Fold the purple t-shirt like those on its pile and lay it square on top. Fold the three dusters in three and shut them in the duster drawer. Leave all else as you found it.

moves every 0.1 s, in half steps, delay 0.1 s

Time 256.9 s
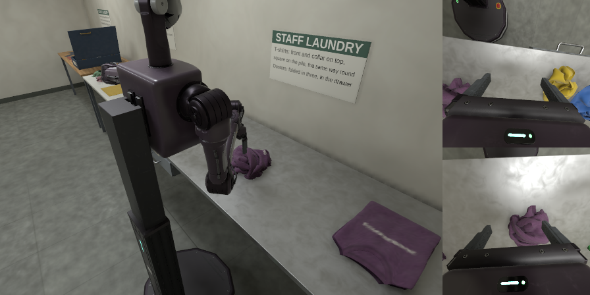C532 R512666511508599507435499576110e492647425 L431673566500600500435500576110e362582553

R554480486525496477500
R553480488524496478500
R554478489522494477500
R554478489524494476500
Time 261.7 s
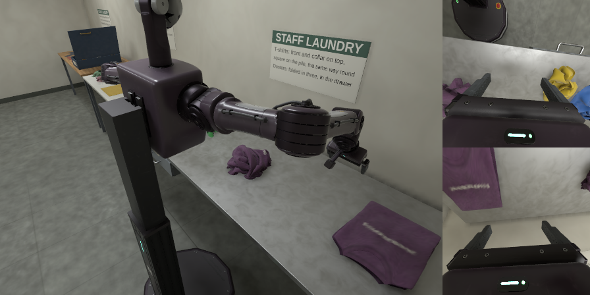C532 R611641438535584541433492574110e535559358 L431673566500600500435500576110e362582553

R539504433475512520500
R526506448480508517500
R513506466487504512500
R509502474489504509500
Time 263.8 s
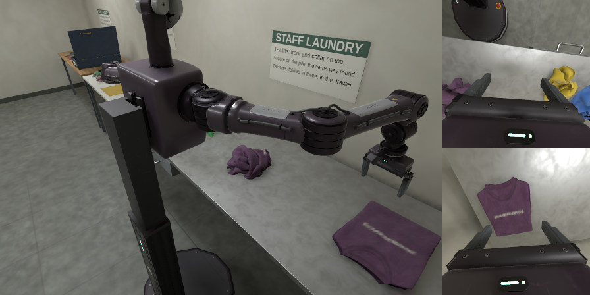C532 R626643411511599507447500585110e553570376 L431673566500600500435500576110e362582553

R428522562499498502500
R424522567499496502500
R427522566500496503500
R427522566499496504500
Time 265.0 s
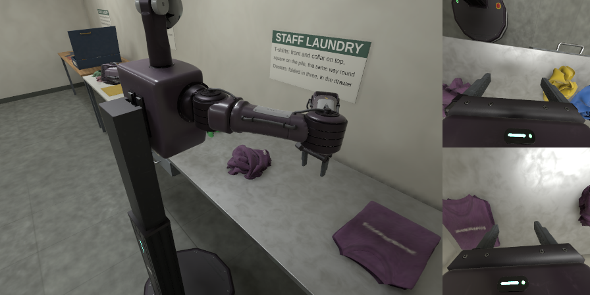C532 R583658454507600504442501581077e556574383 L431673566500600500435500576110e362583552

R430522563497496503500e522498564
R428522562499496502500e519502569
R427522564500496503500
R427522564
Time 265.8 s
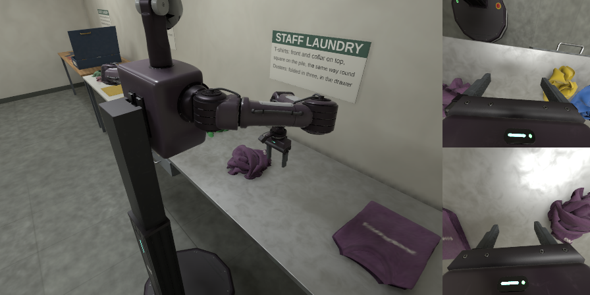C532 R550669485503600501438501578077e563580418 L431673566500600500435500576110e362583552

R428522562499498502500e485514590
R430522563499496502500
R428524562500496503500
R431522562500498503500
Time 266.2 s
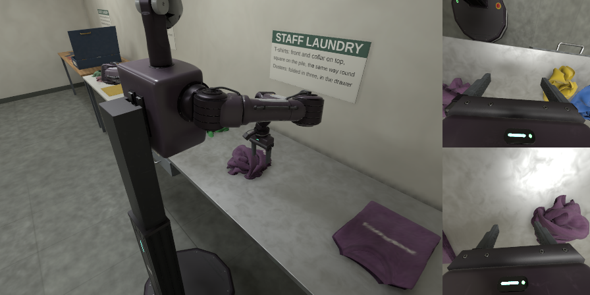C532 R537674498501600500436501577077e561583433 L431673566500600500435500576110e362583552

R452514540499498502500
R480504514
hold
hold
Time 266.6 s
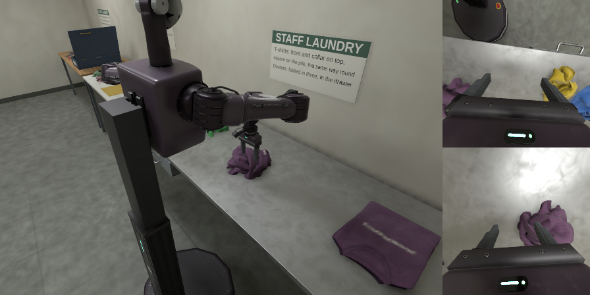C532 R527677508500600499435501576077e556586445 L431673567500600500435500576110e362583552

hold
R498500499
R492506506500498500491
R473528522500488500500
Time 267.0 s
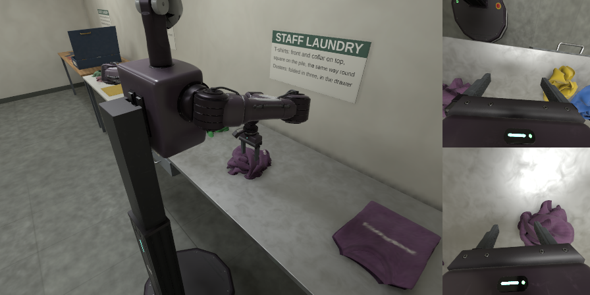C532 R527677508500600500435500576077e556586445 L431673566500600500435500576110e362583552

R456548536502478501500e467522551
R449556543503476500500e458524558
R451554545501476498500e451524560
R449554543501474498500
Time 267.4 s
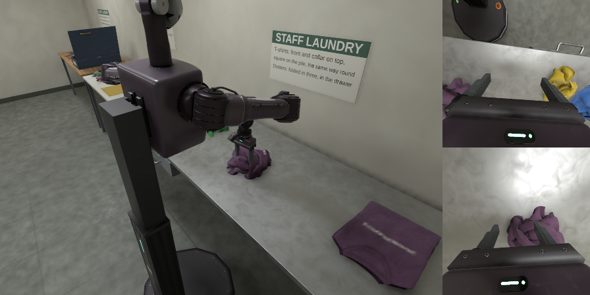C532 R518688517500600500424500565068e547592458 L431673566500600500435500576110e362583552

R451554542503474500500
R451556542502476501500
R456554539502480501500
R475548523503488500500
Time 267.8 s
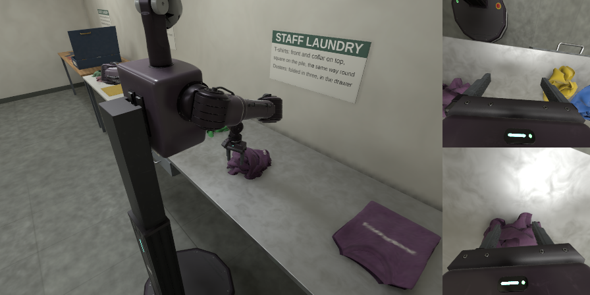C532 R508699526500600500414500551068e537597466 L431673566500600500435500576110e362583552

R495546509
R502546504
R502546504
R502546504
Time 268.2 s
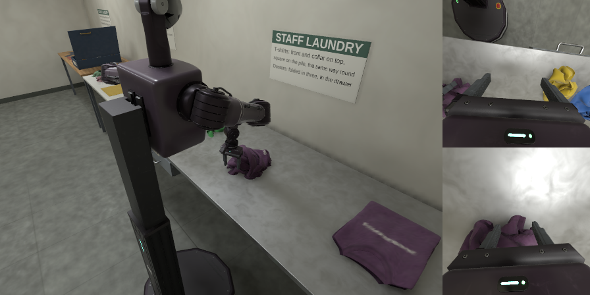C532 R505712530500600500412500547068e527604471 L431673566500600500435500576110e362582552

R502540504
R500520500
hold
R500498497
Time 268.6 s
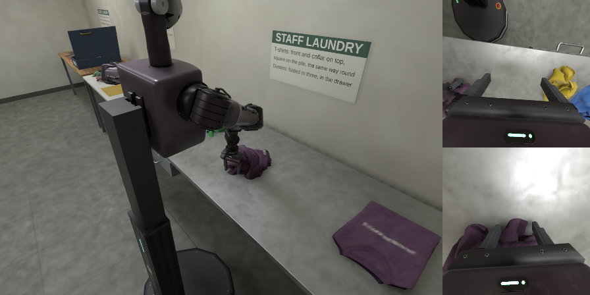C532 R505719532500600501412500547068e523607471 L431673567500600500435500576110e362582552

hold
R500498497
hold
hold
R500496494
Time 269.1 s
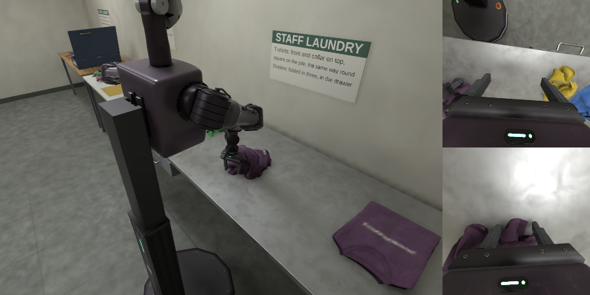C532 R506719532500600501412499547068e523608471 L431673566500600500435500576110e362582552

hold
hold
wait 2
R498500496
R498502496
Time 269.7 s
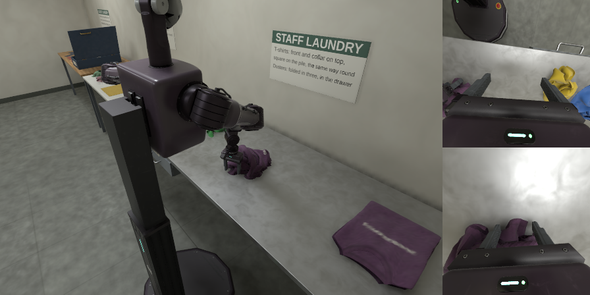C532 R506718531500600501412499547068e523607471 L431673566500600500435500576110e362582552

R500502497
R500502497
hold
R500500497
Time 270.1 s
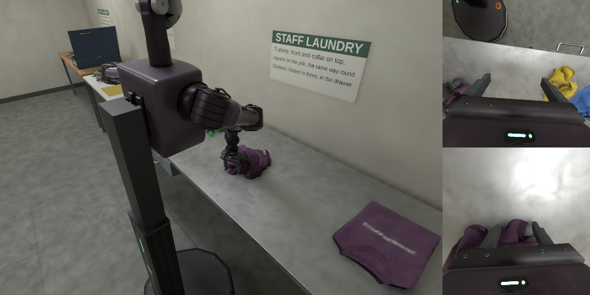C532 R505719531500600501412500547068e523608471 L431673566500600500435500576110e362582552

hold
hold
R498500496
hold
R500500497
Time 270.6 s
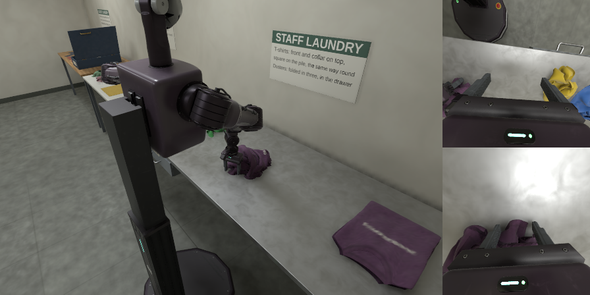C532 R505720531500600501412499547068e523608471 L431673566500600500435500576110e362582552

R500498497500500500489
R500498497
hold
hold
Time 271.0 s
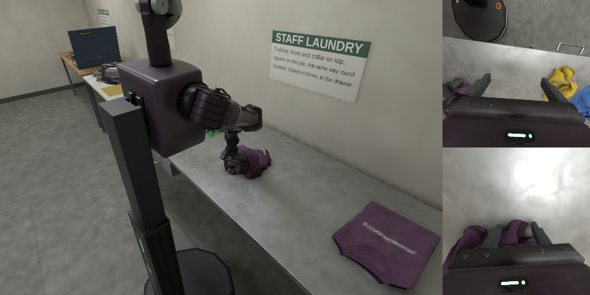C532 R505720531500600501412500547058e522608471 L431673566500600500435500576110e362582552

R501500496500500500490
R501500496500500500490
R500500497500500500497
hold
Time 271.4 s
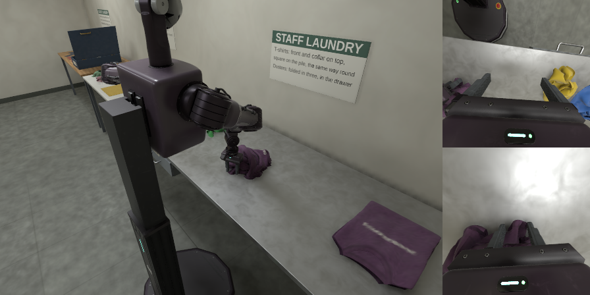C532 R506720531500600500412500547044e522608471 L431673566500600500435500576110e362582552

hold
R498500496
R498500496500500500490
hold
R501500496
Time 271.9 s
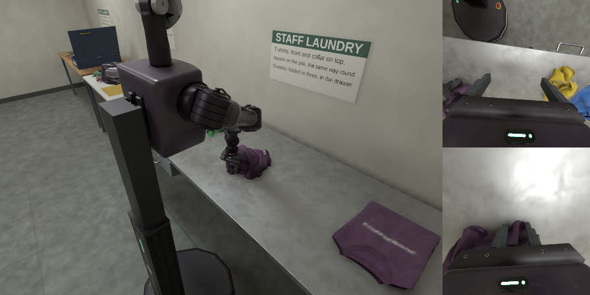C532 R505720531500600500412500547034e522609472 L431673566500600500435500576110e362582552

hold
R500500497500500500490
hold
R500500497500500500497
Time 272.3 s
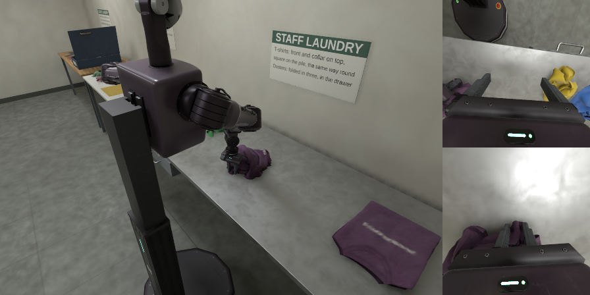C532 R505721531500600500412500547024e521609472 L431673566500600500435500576110e362582552

R500502497
hold
R498502496
R500502497501500498490
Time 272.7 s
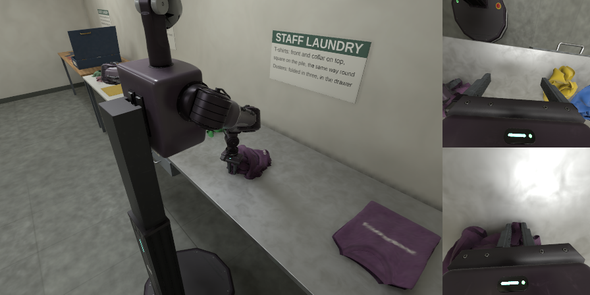C532 R505721531500600500412500547021e521609472 L431673566500600500435500576110e362582552

R500502497
hold
R500502497
R500502497502500501494
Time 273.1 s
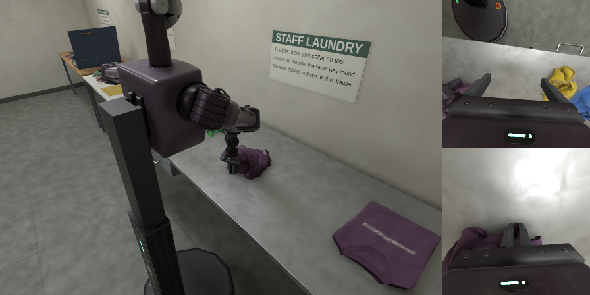C532 R505722531501600500412500547012e520609472 L431673566500600500435500576110e362582552

R498502496502500501494
hold
R501500496
hold
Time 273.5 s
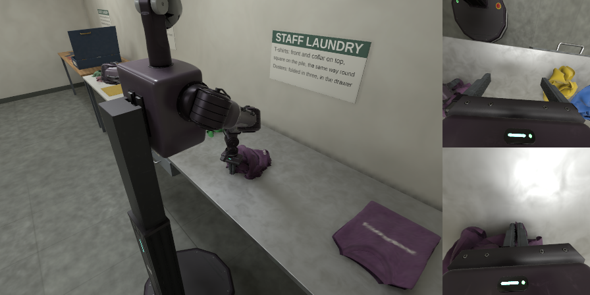C532 R505722531500600501412500547004e521609472 L431673566500600500435500576110e362582553

hold
hold
hold
R501502496
hold
hold
R501500496
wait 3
R501502496
hold
R500500494
hold
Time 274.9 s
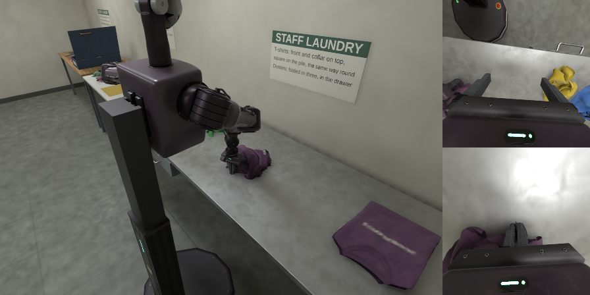C532 R505722531500600501412499547004e521609471 L431673566500600500435500576110e362582553

hold
R501502496
hold
R501500496
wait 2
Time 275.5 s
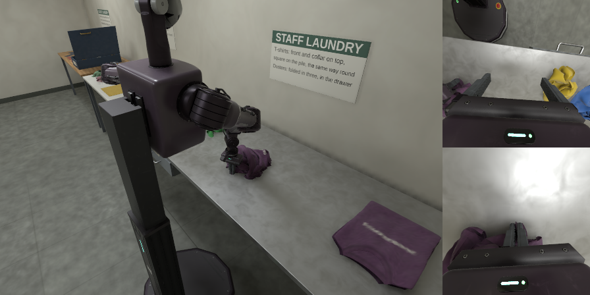C532 R505722531500600501412499547004e521609471 L431673566500600500435500576110e362582552

R501502496
hold
hold
hold
hold
hold
R501500496
hold
R501502496
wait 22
R504488483500502503500 L527508484500506500478
R509472468500504506500 L556516472500510500500
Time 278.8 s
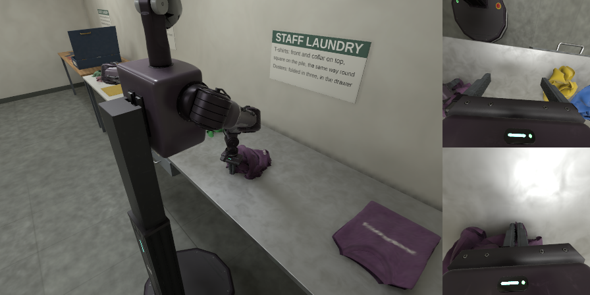C532 R505722531500600501412499547004e521610471 L432673566500600500435500576110e362582553

R514464465500504506500 L564518468502512501500e605406583
R513466464502504507500 L561518468503512500500e622406570
R509474455503504508500 L564522468500512497500e642418556
R510482443505506507500 L570528468495516496467e652440541
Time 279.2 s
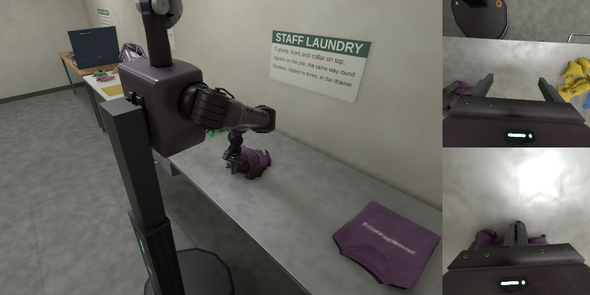C532 R508715524495600502414494550004e533606464 L445678560499600501443499582092e384564568

R511486438506506508500 L574532469493518496500e652460525
R511490438505506510500 L576532470494516495500e633484511
R512492440505506510500 L576530470494516495500e640484494
R511492441505504510500 L563526473495516496500e643474478
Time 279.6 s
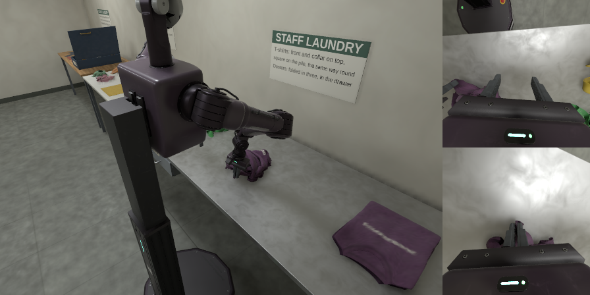C532 R510712511489599507416487553004e546605451 L461685553502600497453504588066e416555574

R507494458503502505500 L538512483497510497500e593480477
R503496481 L512502492
hold
hold
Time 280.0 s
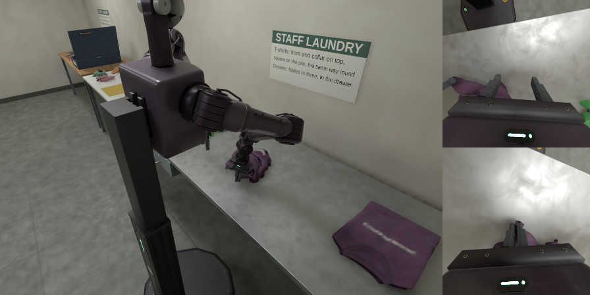C532 R512711504486599509418483554004e551604441 L469688550502600495459506591066e436551570

hold
hold
R503500497
R503502497 L501496493
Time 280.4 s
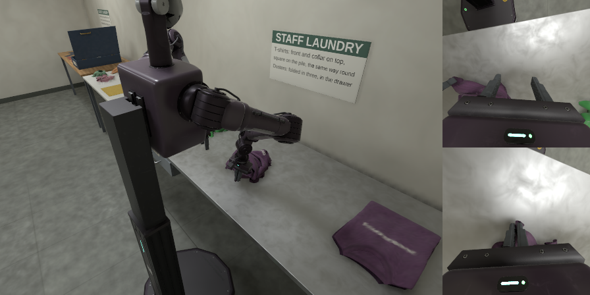C532 R511711504486599509418484554004e551604441 L468688551503600494459506591066e435551570

hold
R500498497 L500498497
R500498497
hold
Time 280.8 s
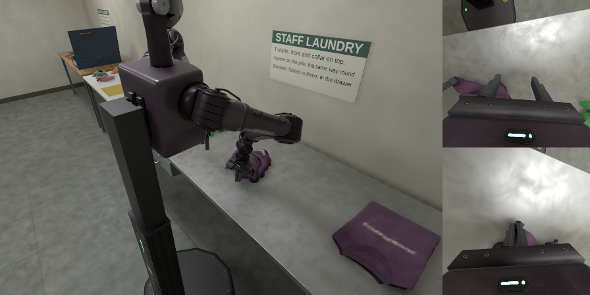C532 R512711504486599509418484554004e551604441 L468688550503600494459506591066e435551570

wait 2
L497498500
L496496507503498500500
L491492519503494500500
L488488529504492498500
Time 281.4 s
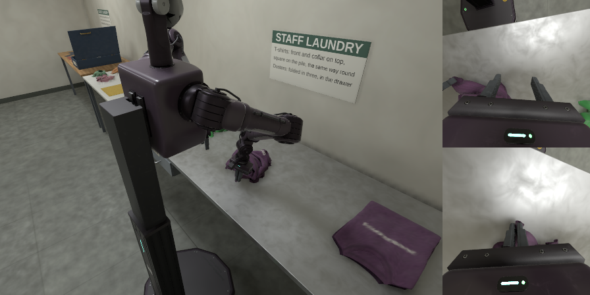C532 R512712504486599509418484554004e551604441 L468688551503600495458506591066e435551570

L483484541505490497500
L480482548507488498500
L474480554507486498500
L469478558507484495500e454482498
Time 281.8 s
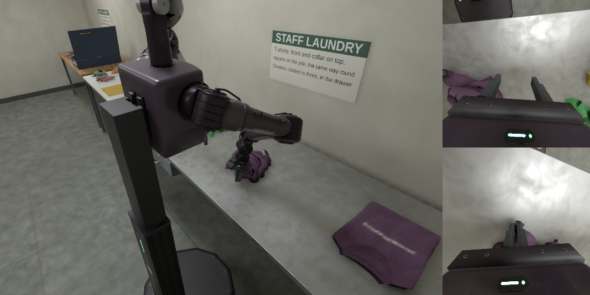C532 R512712504486599509418484554004e551604441 L465685560504600499451503587066e428548571

L465476559507480495500
L460474558507478495500
L455476556505478494500
L450480549504476493500
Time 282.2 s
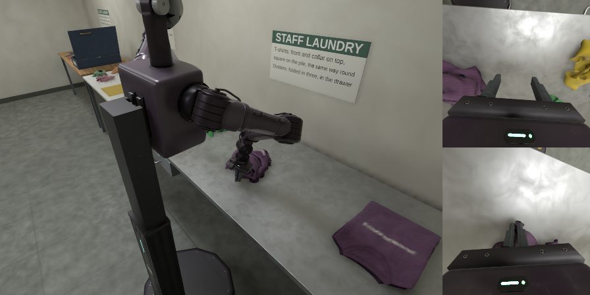C532 R512712504486599509418484554004e551604441 L456679576508600505438501578066e410544570

L451484542502476491500
L450488534499476492500e424510487
L452494525499474492500e422522486
L454502516499476492500e426530484
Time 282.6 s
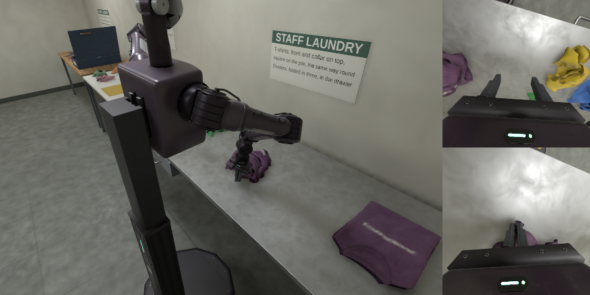C532 R512711504486599509418484554004e551604441 L447677584513599507426505567066e397545568

L459508507498478493500e431536482
L463512500495480493500e436542482
L471518491494482495500e443548483
L479524482493484496500e451554484
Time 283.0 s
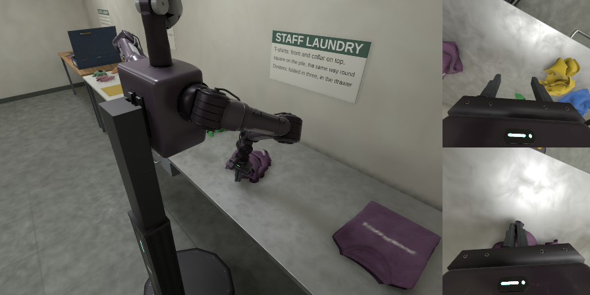C532 R512712504486599509418484554004e551604441 L438678587518598507416512553066e381551564

L488528474491486498500e461562487
L500532466490490497500e464568487
L512534458490494497500e474570491
L527534450488500495500e487572497
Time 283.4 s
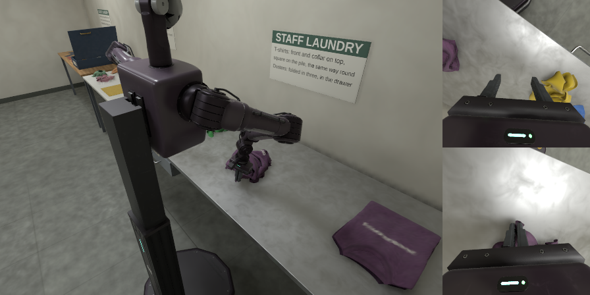C532 R512711504486599509418484554004e551604441 L435685583520598502411517543066e372563561

L540532445487504497500
L551530444487506497500
L557526440487510497500e518568507
L563520439490516497500e531560513
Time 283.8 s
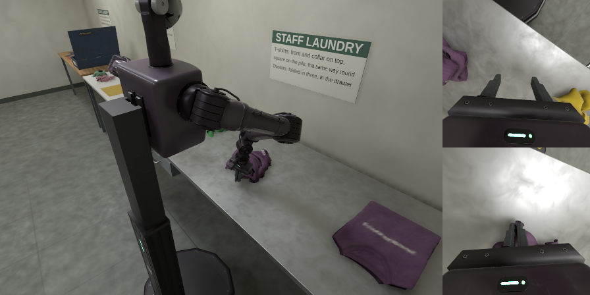C532 R512712504486599509418484554004e551604441 L443693571523597492413524543066e371578561

L568514440493520496500e539556515
L567510441493522499500e545550518
L564504447496524499500e552544519
L562500453497526500500e557536520
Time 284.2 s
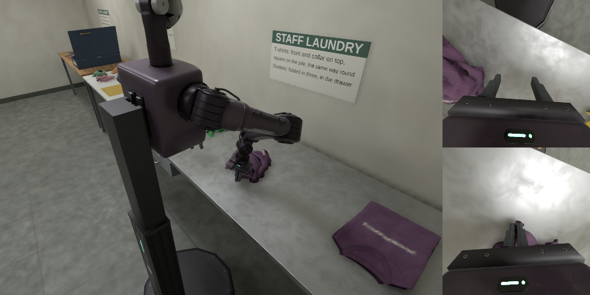C532 R512711504486599509418484554004e551604441 L457697558523596482420529553066e379590564

L556498456499526502500e561528521
L553494463502526501500e561518521
L547490470504528501500e562512519
L539488476506528502500e562504519
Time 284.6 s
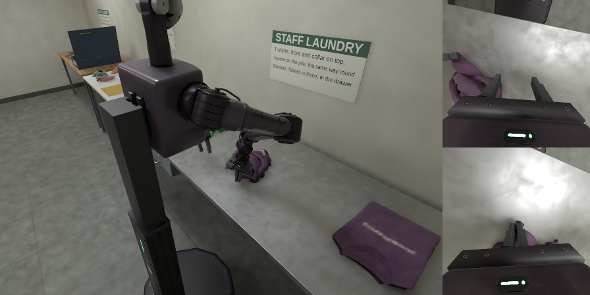C532 R512712504486599509418484554004e551604441 L470697549518596477432529567066e391596568

L534488482507526504500e559500517
L532488488510524503500e558494516
L526488494512522505500e555492513
L521486500512520505500e549490511
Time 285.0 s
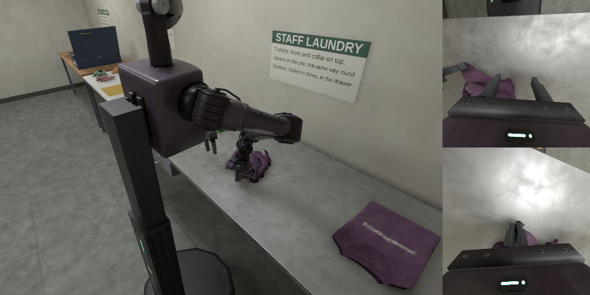C532 R512712504486599509418484554004e551604441 L479694545511597480448522583066e406595572

L517486502510520503500e545486509
L514488502510518503500e542488507
L510490503510514503500e537488506
L509490505507510504500e533488505
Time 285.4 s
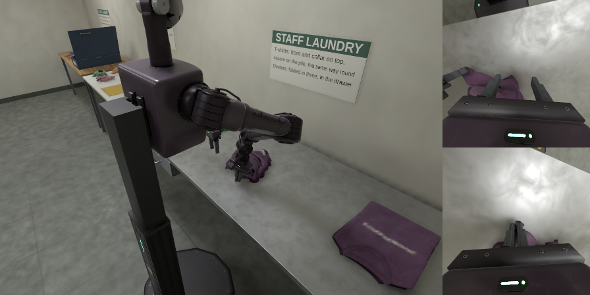C532 R512712504486599509418484554004e551604441 L482692546506599486459515590066e413593573

L507490504506508502500e524492502
L506492502506508502500e520494501
L502496501e517492502
Le510498501
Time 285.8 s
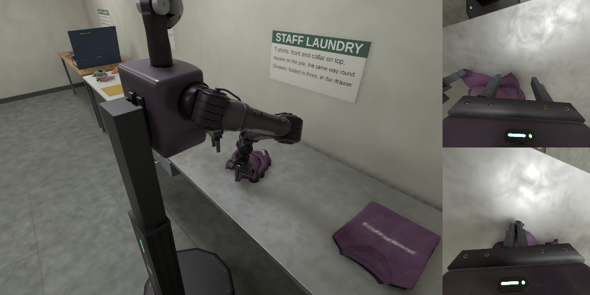C532 R512712504486599509418484554004e551604441 L484690547503600491466509593066e418590574

hold
hold
hold
L500498497
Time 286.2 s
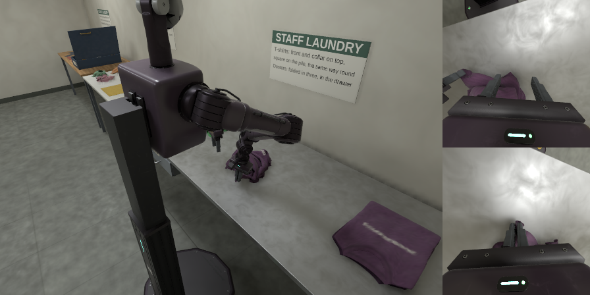C532 R512712504486599509418484554004e551604441 L484690548503600491465509593066e418590574

hold
L501500496501500498489
L505516494509496489500
L509530489514490481500
L510536485517488477500
L510536485518488476500
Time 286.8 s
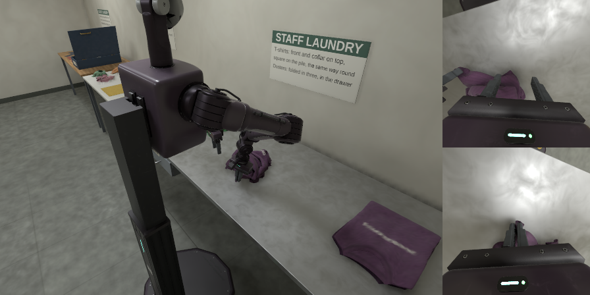C532 R512712504486599509418484554004e551604441 L485694547510599497463507593066e416592573

L512536486518488473500
L513534485518488473500
L512534486518488476500
L512534486518488476500e499526489
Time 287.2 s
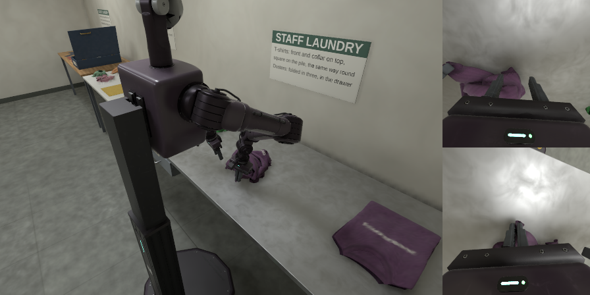C532 R512712504486599509418484554004e551604441 L488702544528595512455503589055e411598571

L512534486517488475500e508526488
L512534486517488475500e519532487
L509534487519488474500
L509530489518488476500
